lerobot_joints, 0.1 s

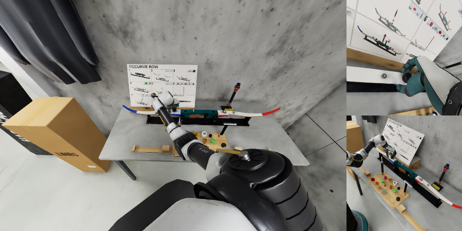R joints 36 9 60 -23 -74 56, 595 -397 135, 0 0 -100, 53 -85 0, 40, tips 15 20 124, 24 74 126, 7 76 125, -10 40 66, -21 39 59. Torso joints 442. Base. Head -34 47. Camera 61 -48 756, 56 -38 -73, -57 -82 0
{"j1.pos": 36.1, "j2.pos": 9.1, "j3.pos": 59.5, "j4.pos": -22.7, "j5.pos": -73.7, "j6.pos": 56.0, "grip.pos": 42, "thumb_x.pos": 15.3, "thumb_y.pos": 20.1, "thumb_z.pos": 124.4, "index_x.pos": 23.8, "index_y.pos": 74.0, "index_z.pos": 125.6, "middle_x.pos": 6.8, "middle_y.pos": 76.1, "middle_z.pos": 125.5, "ring_x.pos": -9.7, "ring_y.pos": 39.8, "ring_z.pos": 66.1, "little_x.pos": -21.4, "little_y.pos": 38.7, "little_z.pos": 59.3, "t1.pos": 441.7, "forward.pos": 0.0, "left.pos": 0.0, "turn_left.pos": 0.0, "pan.pos": -34.4, "tilt.pos": 47.0}

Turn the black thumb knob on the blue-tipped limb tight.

{"j1.pos": 30.1, "j2.pos": 12.3, "j3.pos": 69.1, "j4.pos": -18.4, "j5.pos": -76.2, "j6.pos": 53.0, "grip.pos": 41, "thumb_x.pos": 15.3, "thumb_y.pos": 19.8, "thumb_z.pos": 124.4, "index_x.pos": 23.7, "index_y.pos": 73.6, "index_z.pos": 125.6, "middle_x.pos": 6.4, "middle_y.pos": 74.5, "middle_z.pos": 124.9, "ring_x.pos": -9.8, "ring_y.pos": 39.8, "ring_z.pos": 66.1, "little_x.pos": -21.2, "little_y.pos": 38.6, "little_z.pos": 59.3, "t1.pos": 441.7, "forward.pos": -0.1, "left.pos": -0.1, "turn_left.pos": 0.0, "pan.pos": -34.4, "tilt.pos": 47.0}
